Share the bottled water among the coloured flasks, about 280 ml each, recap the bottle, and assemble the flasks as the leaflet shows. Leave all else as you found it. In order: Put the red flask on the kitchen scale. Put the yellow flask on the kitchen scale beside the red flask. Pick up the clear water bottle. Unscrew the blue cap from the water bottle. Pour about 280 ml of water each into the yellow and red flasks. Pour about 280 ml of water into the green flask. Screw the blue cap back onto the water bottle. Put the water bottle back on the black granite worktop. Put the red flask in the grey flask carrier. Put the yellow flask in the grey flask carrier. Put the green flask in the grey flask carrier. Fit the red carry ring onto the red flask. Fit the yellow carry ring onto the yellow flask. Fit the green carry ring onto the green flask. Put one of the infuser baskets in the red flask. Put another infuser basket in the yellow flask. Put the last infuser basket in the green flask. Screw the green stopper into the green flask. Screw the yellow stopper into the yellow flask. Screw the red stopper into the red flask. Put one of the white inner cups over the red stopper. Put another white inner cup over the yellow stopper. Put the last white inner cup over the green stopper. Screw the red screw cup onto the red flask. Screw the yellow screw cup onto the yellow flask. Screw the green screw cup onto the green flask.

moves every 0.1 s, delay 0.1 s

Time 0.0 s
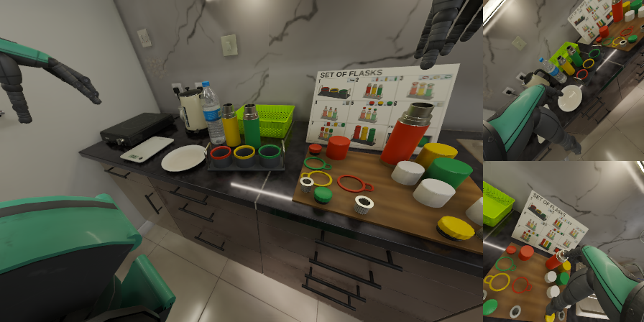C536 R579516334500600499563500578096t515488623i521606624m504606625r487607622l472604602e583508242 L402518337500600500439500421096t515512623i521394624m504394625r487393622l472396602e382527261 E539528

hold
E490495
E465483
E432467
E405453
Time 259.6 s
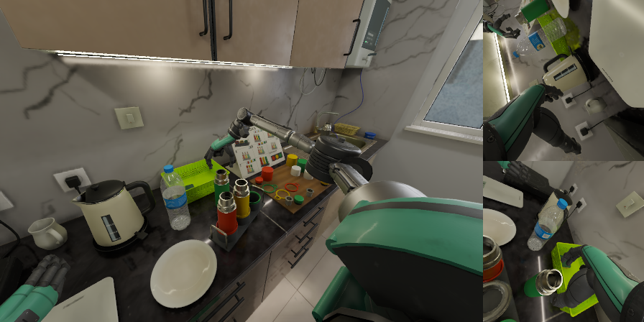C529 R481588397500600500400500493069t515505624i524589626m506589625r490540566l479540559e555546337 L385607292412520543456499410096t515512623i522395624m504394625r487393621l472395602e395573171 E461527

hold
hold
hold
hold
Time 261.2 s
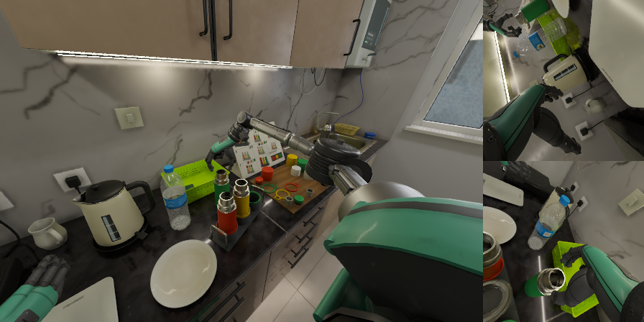C529 R481593397501600500400501493059t515510624i524584625m506584625r490540566l479540559e555549336 L385607292412520543456499410096t515512623i522395624m504394625r487393621l472395602e395573171 E461527

R500514500t500503500i500498500m500498500r500499500l500499500
R500508500t500497500r500500501
Rt500492501
Rt500495500
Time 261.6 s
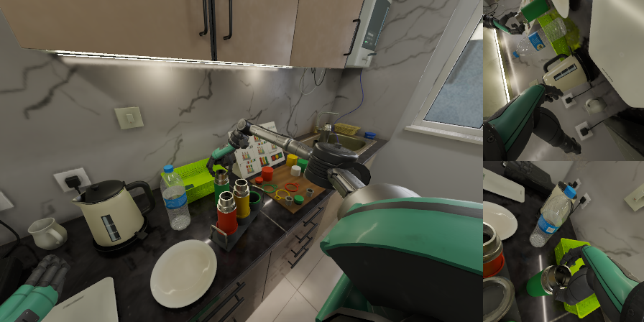C529 R481598397500600500400500493052t515514624i524581625m506581625r490540566l479539559e555550336 L385607292412520543456499410096t515512623i522395624m504394625r487393621l472395602e395573171 E461527

Rm500501500
hold
hold
R500501500t500505500i500496500m500496500
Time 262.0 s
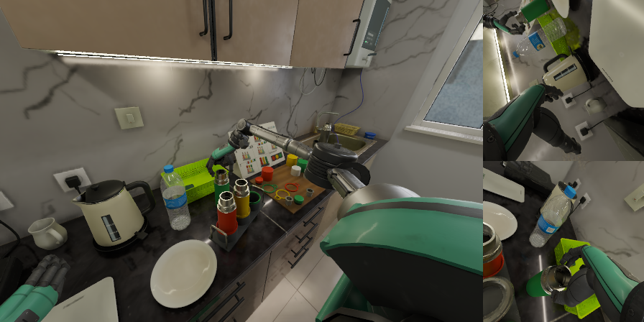C529 R481598397500600500400500493056t515511624i524582625m506582625r490540566l479539559e555550336 L385607292412520543456499410096t515512623i522395624m504394625r487393621l472395602e395573171 E461527

Rt500510500i500490500m500491500
Rt500505500i500498500m500498500r500500499
Rt501518497i499492499m500492498r500500498l500501498
Rt500498500i499500500m500497500r500500499l500501500
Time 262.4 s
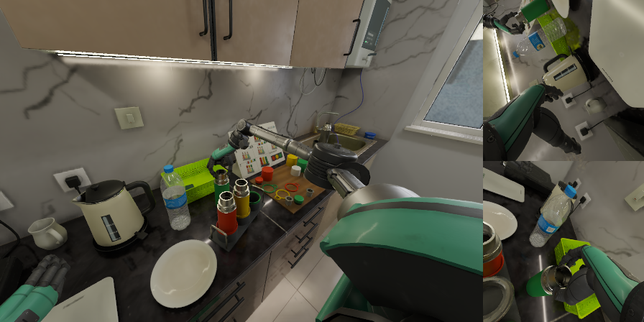C529 R481598397500600500400500493044t515517624i524576625m506577625r490540566l479539559e555550336 L385607292412520543456499410096t515512623i522395624m504394625r487393621l472395602e395573171 E461527

hold
Rt501513498i499493499m500495499l501500500
Rt503532492i499485497m500488496r500500497l501500498
Rt504543484i498478494m500481493
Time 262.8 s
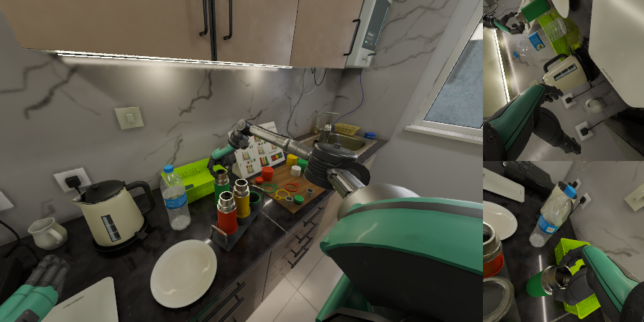C529 R481598397500600500400500493041t515519624i523575625m506574625r490540565l479539559e555550336 L385607292412520543456499410096t515512623i522395624m504394625r487393621l472395602e395573171 E461527

Rl501500497
R500498499t504541484i498477494m499479493r500500497
R500495499l500500498
R500490500t504537487i498478495m499481494r500500497l500500498
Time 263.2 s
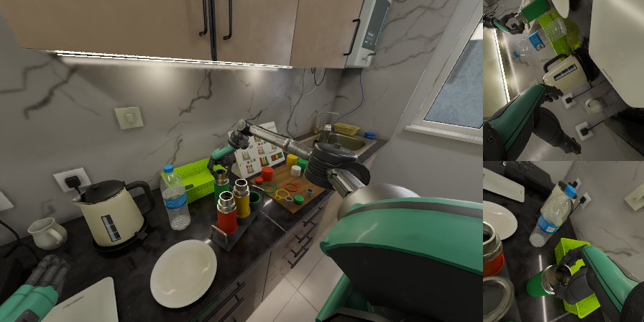C529 R481598397501600500400501493038t515521624i524574625m506574625r490540561l479539556e555550336 L385607292412520543456499410096t515512623i522395624m504394625r487393621l472395602e395573171 E461527

R500483500t503532489i498483496m500485495r500500497l500500498e501489501
R501474499t502526493i498486497m501488496l500501498e501487501
R503464500t501520496i498489498m501491498r500501497l500501498
R507459501t501516496i498491498m501493498l500501498
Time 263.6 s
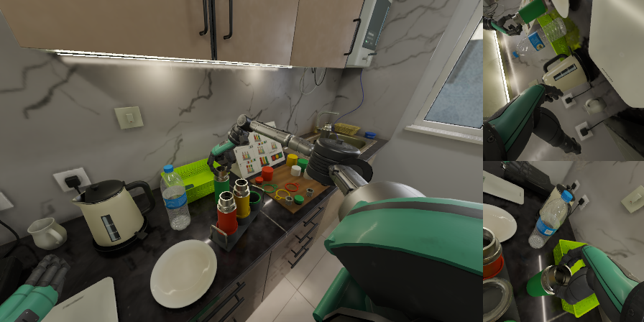C529 R481591397501600500400501493039t515520624i524574625m506574625r490540558l479540553e555546336 L385607292412520543456499410096t515512623i522395624m504394625r487393621l472395602e395573171 E461527

R513458503t501513498i499493499m500495499
R522462504t501512498r499501499l500501499
R530467504t501517496i499490498m500492497r499502499
R538476502t502525493i498487497m500488496
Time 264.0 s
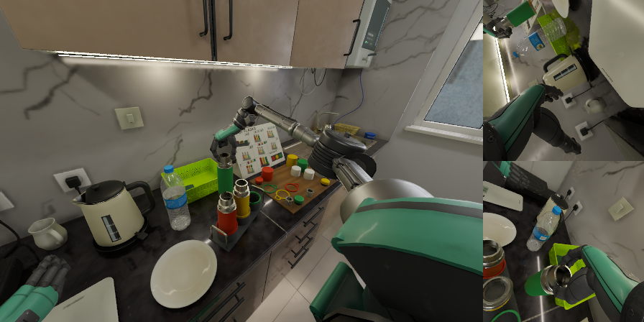C529 R488575399500600500400500493040t515519625i524574626m506574625r490541556l478541551e558541336 L385607292412520543456499410096t515512623i522395624m504394625r487393621l472395602e395573171 E461527

R544485500t502527493i498486497
R544497497t503530491i498484496m499486495
R540506495t503531490
R531511493
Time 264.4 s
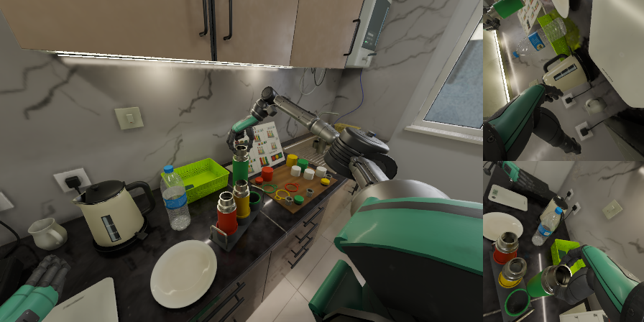C529 R506571399500600500400500493039t515520624i524574625m506574625r490543556l478542551e570541332 L385607292412520543456499410096t515512623i522395624m504394625r487393621l472395602e395573171 E461527

R523512493t503530491
R514512495
R507511497t502527492i498485497m501487496
R503508498t502525493i498486497m501488496
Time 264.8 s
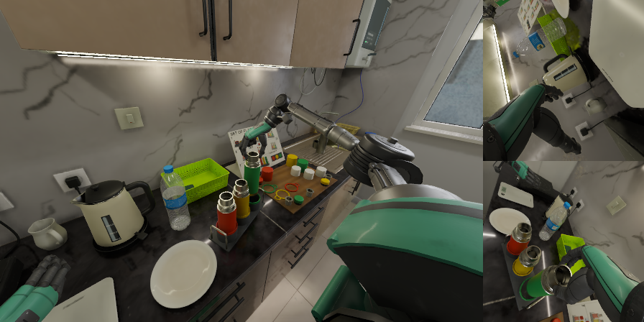C529 R515577397500600500400500493039t515520624i524574625m505574625r490543556l478542551e576543329 L385607292412520543456499410096t515512623i522395624m504394625r487393621l472395602e395573171 E461527

R501504499t502524494i498487497m500489497
R500501499t502522494
Rt502522495i498488498m500490498
Rt501521495m500490497
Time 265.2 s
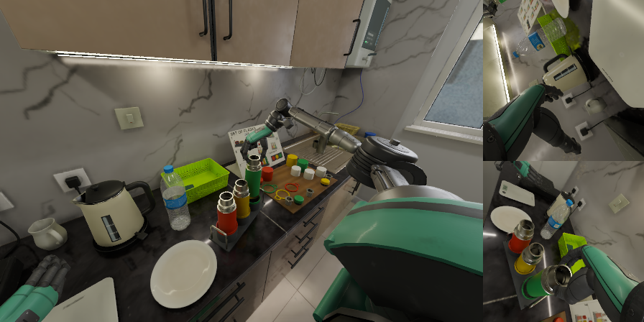C529 R515579397500600500400500493039t515520624i523574625m506574625r490543556l478542551e577544329 L385607292412520543456499410096t515512623i522395624m504394625r487393621l472395602e395573171 E461527

Rt501522495
hold
hold
R500497499t501524494i499487497m501489497
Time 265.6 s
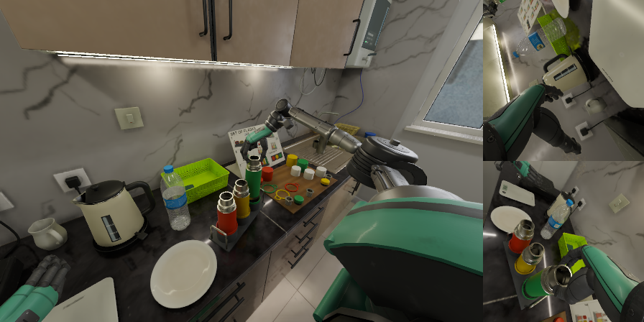C529 R515579397500600500400500493039t515520624i523574626m506574625r490543556l478542551e577544329 L385607292412520543456499410096t515512623i522395624m504394625r487393621l472395602e395573171 E461527

hold
hold
hold
hold
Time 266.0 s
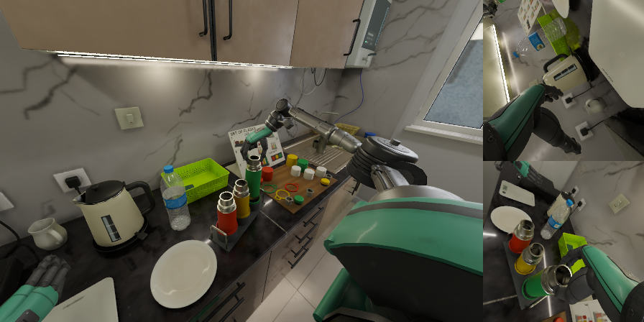C529 R515579396500600500400500493039t515520624i524574625m507574625r490543556l478542551e577544329 L385607292412520543456499410096t515512623i522395624m504394625r487393621l472395602e395573171 E461527

Rt502523494i498488497
hold
hold
hold
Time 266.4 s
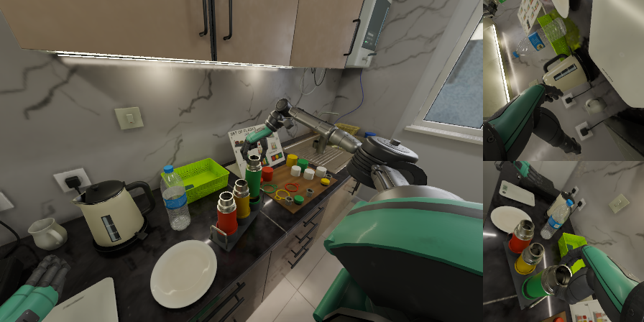C529 R515579396500600500400500493039t515520624i524574625m507574625r490543556l478542551e577544329 L385607292412520543456499410096t515512623i522395624m504394625r487393621l472395602e395573171 E461527

Rt503525493i498487497
hold
hold
Rm499488496
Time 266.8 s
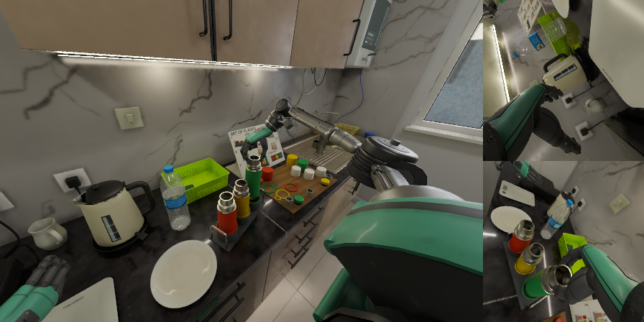C529 R515579396500600500400500493039t515520624i524574625m507574625r490543556l478542551e577544329 L385607292412520543456499410096t515512623i522395624m504394625r487393621l472395602e395573171 E461527

hold
Rt502526493i498486497
hold
Ri499485497m500488496
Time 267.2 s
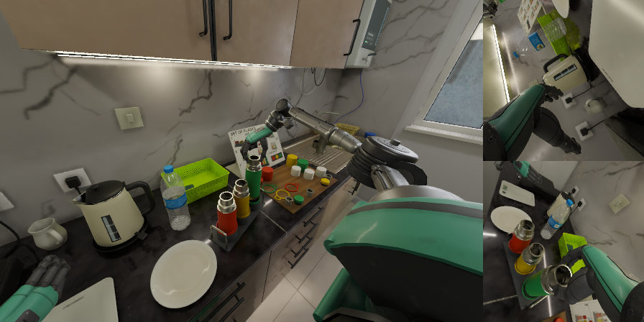C529 R515579396500600500400500493039t516520624i523574625m506574625r490543556l478542551e577544329 L385607292412520543456499410096t515512623i522395624m504394625r487393621l472395602e395573171 E461527

hold
hold
hold
hold
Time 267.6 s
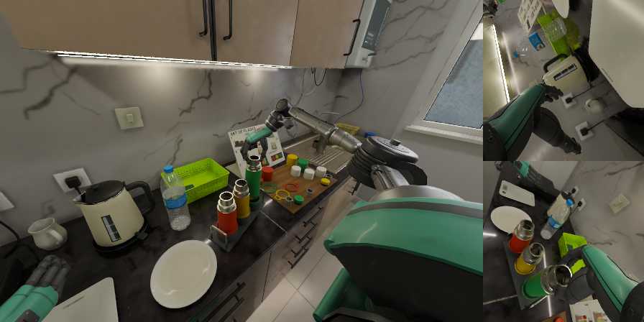C529 R515579396500600500400500493039t516520624i524574625m506574625r490543556l478542551e577544329 L385607292412520543456499410096t515512623i522395624m504394625r487393621l472395602e395573171 E461527

hold
R500499499t501525493i498486497
R500501499
R500502499
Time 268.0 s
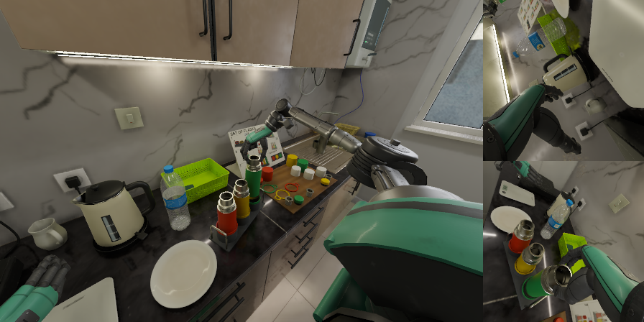C529 R515580396500600500400500493039t515520624i524574625m506574625r490543556l478542551e577544329 L385607292412520543456499410096t515512623i522395624m504394625r487393621l472395602e395573171 E461527

R500502499501500500500
R500501499
R501502500
R500504500
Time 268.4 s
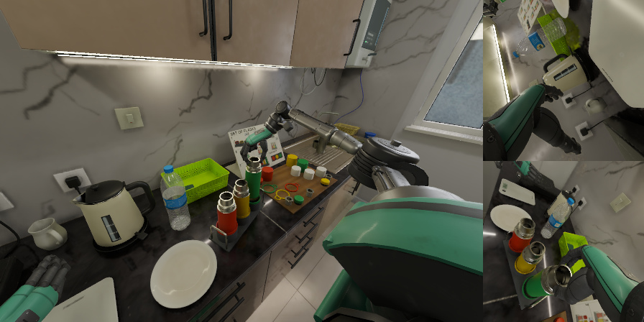C529 R515581396501600501400501493039t515520624i524574625m506574625r490543556l478542551e577544329 L385607292412520543456499410096t515512623i522395624m504394625r487393621l472395602e395573171 E461527

R500506499e502498499
R500508499
R500510499
R500514499
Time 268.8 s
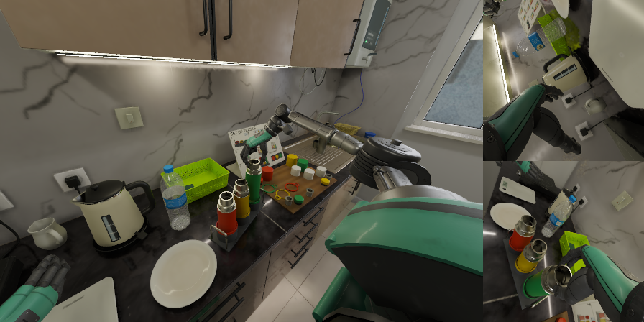C529 R516585397501600501400501493039t515520624i524574625m506574625r490543556l478542551e578544328 L385607292412520543456499410096t515512623i522395624m504394625r487393621l472395602e395573171 E461527

R500517499
R500516500
R500514500
R500511500
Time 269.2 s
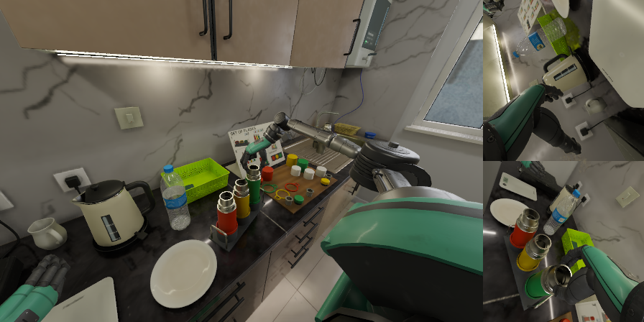C529 R515593397501600501400501493039t515520624i524574625m506574625r490543556l478542551e578546328 L385607292412520543456499410096t515512623i522395624m504394625r487393621l472395602e395573171 E461527

R500507499
R500502499
hold
hold
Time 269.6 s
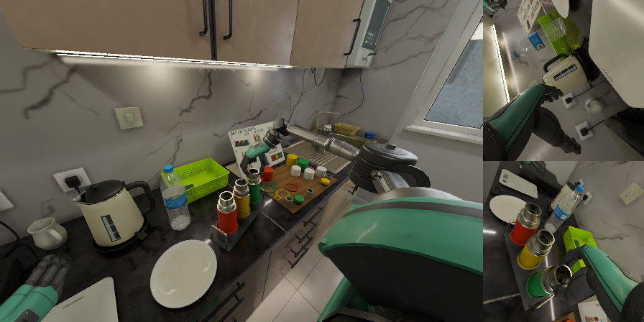C529 R515596397500600501400500493039t515520624i524574625m506574625r490543556l478542551e578546328 L385607292412520543456499410096t515512623i522395624m504394625r487393621l472395602e395573171 E461527

hold
hold
hold
hold
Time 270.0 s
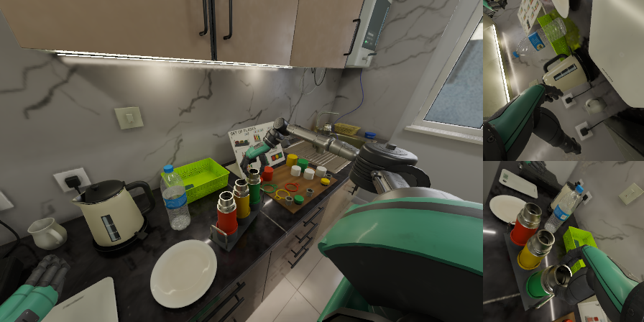C529 R516596397500600501400500493039t515520624i524574625m506574625r490543556l478542551e578546328 L385607292412520543456499410096t515512623i522395624m504394625r487393621l472395602e395573171 E461527

hold
hold
hold
hold
